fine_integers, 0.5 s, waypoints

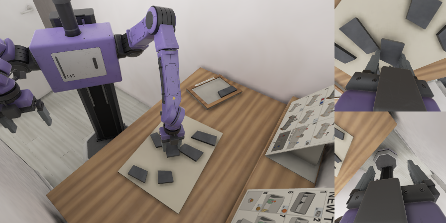R 447 -156 1073, 0 0 -100, 0 -100 0, 94. L 517 309 838, 0 0 -100, -7 -100 0, 54. Base. Camera 953 143 1564, -65 21 -73, 30 95 2
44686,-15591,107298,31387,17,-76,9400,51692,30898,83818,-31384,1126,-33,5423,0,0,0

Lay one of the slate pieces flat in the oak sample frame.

44615,-15535,107341,31388,17,-53,9400,35948,44135,85524,-30107,9098,6,4423,12,0,-6
